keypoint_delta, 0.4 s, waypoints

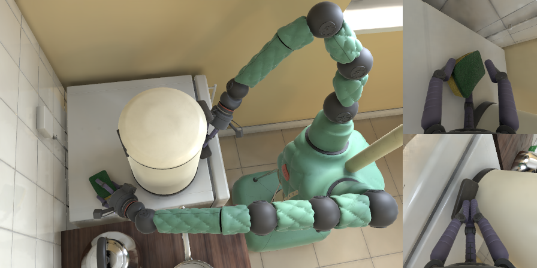R 109 1176 463, -41 70 -58, 5 -62 -78, 5. L -244 1202 293, -69 49 54, -35 -87 34, 64. Camera 1236, 8 92 39, 100 -8 0

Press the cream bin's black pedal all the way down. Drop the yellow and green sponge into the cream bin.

R499518499500504505500499497 L500501500504509496497491503
